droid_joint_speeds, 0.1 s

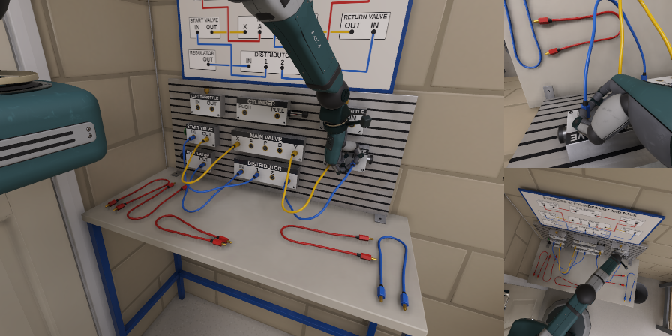R joints 22 74 58 25 -156, 730 -311 171, 66 -54 -52, -27 47 -84, 0, tips 27 37 106, 18 57 109, 6 44 59. Torso joints 787. Camera -57 -391 466, 81 43 -39, 48 -88 2

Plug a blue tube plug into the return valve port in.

[0.00, -0.01, 0.01, -0.01, 0.00, 1.00, 0.029, -0.063, 0.064, -0.022, 0.064, 0.067, -0.006, 0.000, -0.025, 0.000]
